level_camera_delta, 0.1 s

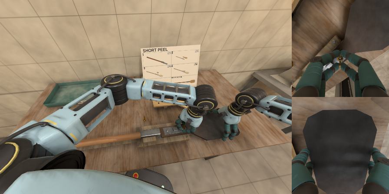R 388 496 236, 0 100 0, 14 0 -99, 112, tips 19 -77 124, 19 76 125, -19 76 125, -19 -77 125. L 190 464 208, 0 100 0, 80 0 -59, 0, tips 18 7 131, 19 -8 130, -19 -8 131, -19 6 131. Base. Head 17 49. Camera 1357, 0 75 66, 100 0 0

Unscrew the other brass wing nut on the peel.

R500502500500500500500t500514506i500475508m500473509r500530510 L500500500500419500500t500475484i500534475m500537473r500467475 B500500500
